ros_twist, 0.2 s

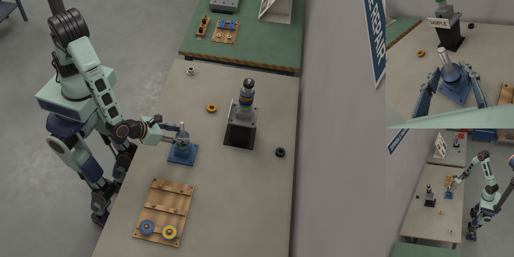R 494 -25 995, 55 60 -58, 75 -67 1, 55. Base. Camera 856 -799 2061, -24 59 -77, 93 37 0

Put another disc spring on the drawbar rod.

twist: {linear: {x: -0.001, y: 0.000, z: -0.034}, angular: {x: 0.01, y: 0.00, z: 0.01}}
gripper: {position: 0.072}
cmd_vel: {linear: {x: 0.000, y: 0.000}, angular: {z: 0.00}}
